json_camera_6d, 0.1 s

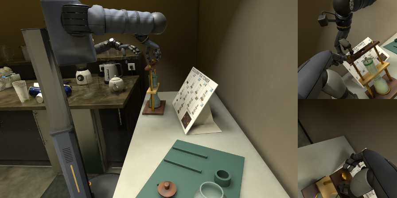R 31 -267 1199, 7 93 37, 93 -20 32, 35, tips 15 22 124, 24 72 125, 6 72 125, -10 41 64, -21 38 58. L -126 -298 1278, 45 89 -8, -71 40 58, 96, tips 15 12 123, 21 -106 124, 4 -106 125, -13 -107 122, -28 -104 102. Camera 1383, -7 -93 -37
{"right": {"position": [0.031, -0.267, 1.199], "rotation": [-0.369, -0.324, 0.871, 0.927, -0.197, 0.319], "gripper": 0.035, "thumb": [0.015, 0.022, 0.124], "index": [0.024, 0.072, 0.125], "middle": [0.006, 0.072, 0.125], "ring": [-0.010, 0.041, 0.064], "little": [-0.021, 0.038, 0.058]}, "left": {"position": [-0.126, -0.298, 1.278], "rotation": [-0.550, 0.208, -0.809, -0.705, 0.403, 0.583], "gripper": 0.096, "thumb": [0.015, 0.012, 0.123], "index": [0.021, -0.106, 0.124], "middle": [0.004, -0.106, 0.125], "ring": [-0.013, -0.107, 0.122], "little": [-0.028, -0.104, 0.102]}}

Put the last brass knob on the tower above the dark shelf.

{"right": {"position": [0.034, -0.284, 1.178], "rotation": [-0.373, -0.324, 0.869, 0.925, -0.199, 0.323], "gripper": 0.042, "thumb": [0.015, 0.019, 0.124], "index": [0.024, 0.075, 0.125], "middle": [0.006, 0.075, 0.125], "ring": [-0.010, 0.041, 0.065], "little": [-0.021, 0.038, 0.058]}, "left": {"position": [-0.126, -0.297, 1.279], "rotation": [-0.550, 0.207, -0.809, -0.706, 0.403, 0.583], "gripper": 0.096, "thumb": [0.015, 0.012, 0.123], "index": [0.021, -0.106, 0.124], "middle": [0.004, -0.106, 0.125], "ring": [-0.013, -0.107, 0.122], "little": [-0.028, -0.104, 0.102]}}
